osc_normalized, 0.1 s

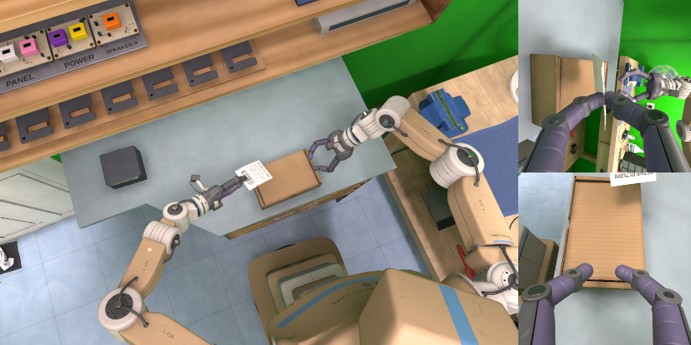R 475 -92 1003, -5 64 -77, 100 8 0, 24, tips 0 -21 146, 0 19 146. L 478 150 1047, 28 -87 -41, 15 -39 91, 0, tips 0 5 146, 0 -6 146. Base. Camera 239 185 2087, 23 -9 -97, -32 -95 1

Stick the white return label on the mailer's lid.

[0.001, -0.002, 0.000, 0.000, 0.000, 0.000, 0.61, 0.000, 0.000, 0.000, 0.000, 0.000, 0.000, -0.015, -0.146, -0.026, -0.039, -0.018, -0.130, 0.99, 0.000, 0.000, 0.000, 0.000, 0.000, 0.000, 0.000, 0.000, 0.000]
